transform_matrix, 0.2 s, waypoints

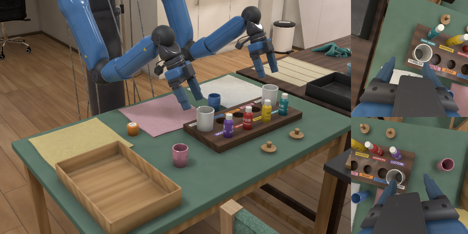R 560 -23 907, 44 19 -88, 40 -92 0, 73. L 507 390 896, 45 6 -89, 14 -99 0, 74. Base. Camera 1490 -761 1458, -72 52 -46, 59 81 -1
right matrix: 0.805 0.400 0.438 0.560 0.351 -0.916 0.192 -0.023 0.478 -0.001 -0.878 0.907; gripper: 0.073
left matrix: 0.884 0.137 0.446 0.507 0.123 -0.991 0.060 0.390 0.450 0.002 -0.893 0.896; gripper: 0.074
base: 0.000 0.000 0.000

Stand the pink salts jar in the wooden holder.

right matrix: 0.817 0.355 0.454 0.580 0.311 -0.935 0.170 -0.062 0.485 0.002 -0.875 0.902
left matrix: 0.890 0.149 0.431 0.488 0.134 -0.989 0.065 0.417 0.436 0.000 -0.900 0.893
